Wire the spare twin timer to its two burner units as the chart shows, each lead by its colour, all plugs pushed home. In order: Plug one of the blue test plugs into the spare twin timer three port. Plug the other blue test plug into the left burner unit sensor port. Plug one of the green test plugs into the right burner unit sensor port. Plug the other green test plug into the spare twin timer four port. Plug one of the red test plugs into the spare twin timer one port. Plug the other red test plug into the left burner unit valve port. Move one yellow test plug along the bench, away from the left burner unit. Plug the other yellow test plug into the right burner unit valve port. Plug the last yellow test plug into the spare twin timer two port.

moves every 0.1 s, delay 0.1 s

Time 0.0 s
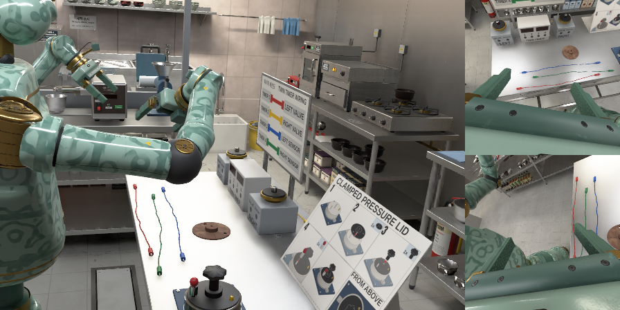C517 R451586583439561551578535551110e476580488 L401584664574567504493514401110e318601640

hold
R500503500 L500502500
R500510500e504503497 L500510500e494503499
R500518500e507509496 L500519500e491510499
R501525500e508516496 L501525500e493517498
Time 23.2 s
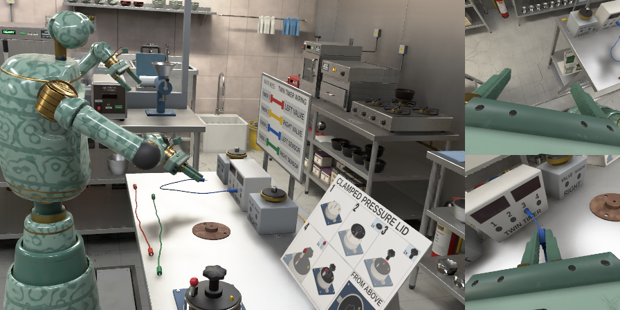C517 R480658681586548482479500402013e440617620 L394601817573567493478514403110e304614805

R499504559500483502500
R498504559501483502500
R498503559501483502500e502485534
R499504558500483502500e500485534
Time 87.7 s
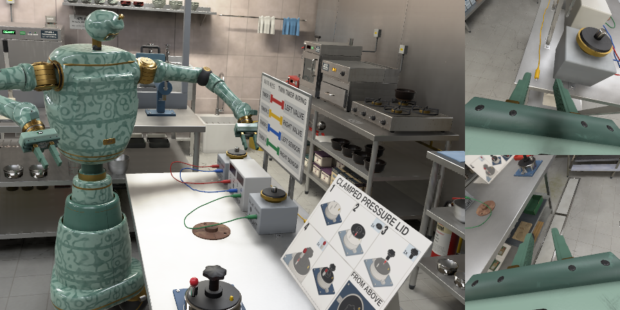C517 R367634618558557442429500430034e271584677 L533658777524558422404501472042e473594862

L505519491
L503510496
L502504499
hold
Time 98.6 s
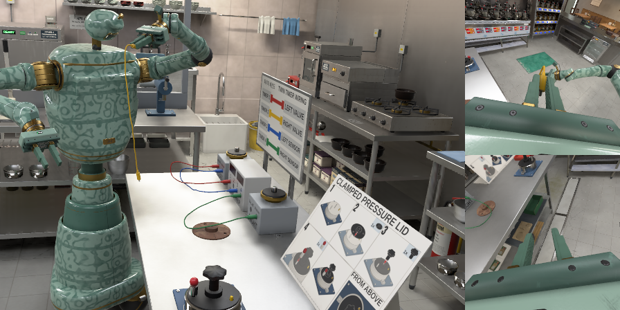C517 R367634618558557442429500430034e271584677 L417544689453533418413500549013e471559793

B500492514
B500487523
B501481532
B501476541
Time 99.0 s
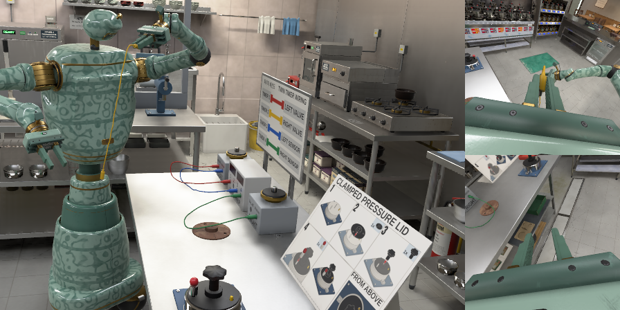C517 R374634616561557445433500425034e275584669 L419543690459533415410500544013e468559796

B501471550
B501467557
B502463564
B502459570
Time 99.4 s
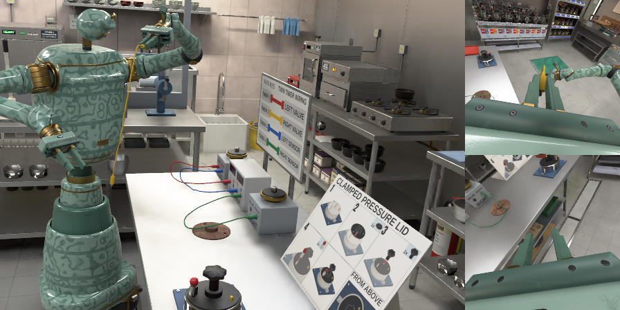C517 R393634612569557456446500416034e287584648 L426543692473533410404500529013e457559805

B503456576
B503454579
B503453582
B503452584
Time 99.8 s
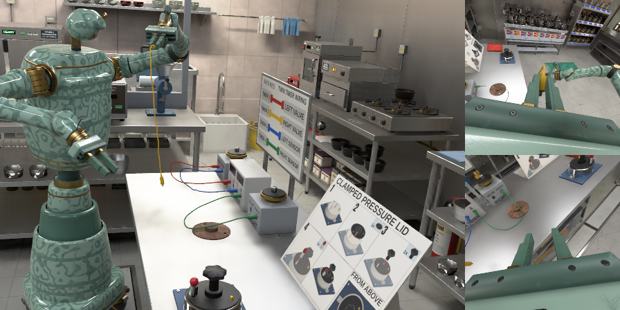C517 R421634612577557473467500406034e310584623 L435544697494533406400500506013e439559814

B503451585
B503451584
B503452582
B503453580
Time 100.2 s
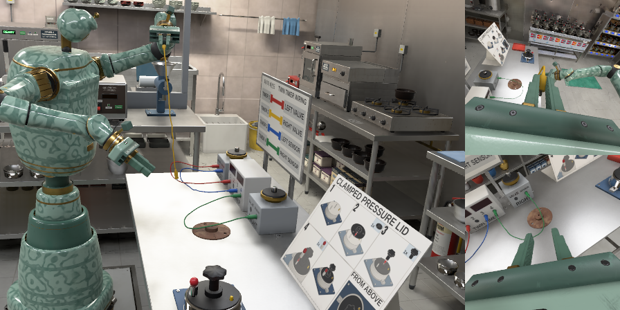C517 R454634619582557495494500400034e340584602 L443544705520533408402500479013e418559819

B503456577
B503459572
B502462565
B502466559
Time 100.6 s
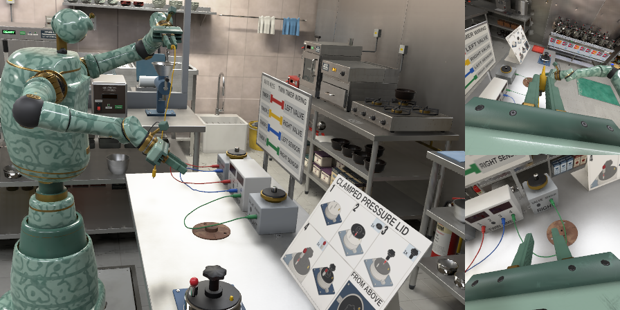C517 R474634631581557510512500401034e368584590 L449544714536533413408499461013e400559819

B501470551
B501474543
B500479535
B500485526
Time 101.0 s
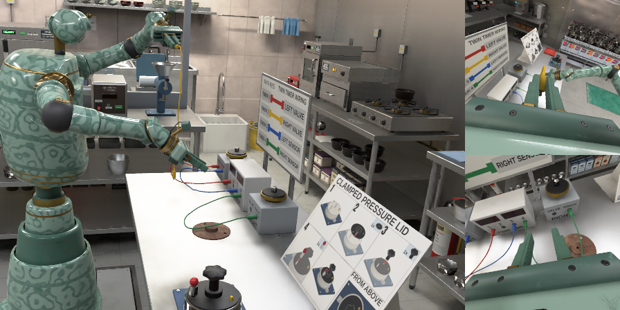C517 R487635639579557521525500403034e387584586 L451544718547533418414500450013e389559816

B500491517
hold
B500497501
B500493499
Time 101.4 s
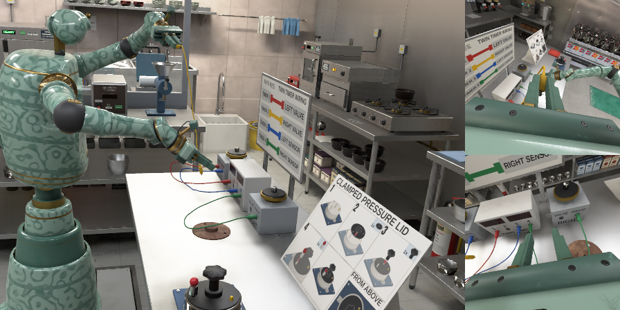C517 R490634642579557523528500404034e392584585 L451544719550533420415500447013e387559815

B500488500
B500484500
B500479499
B500474499
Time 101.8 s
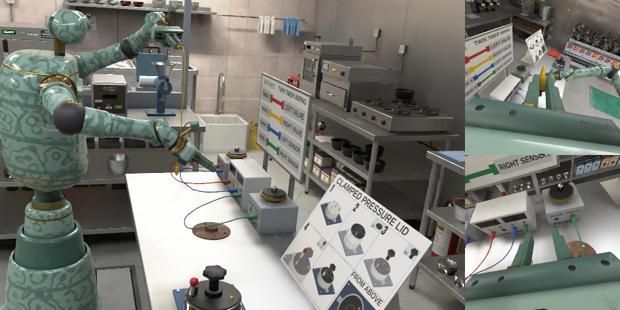C517 R492634634579557523528500404034e393584579 L453544712550533420415500447013e389559809

B500470500
B500466500
B500461500
B500457500
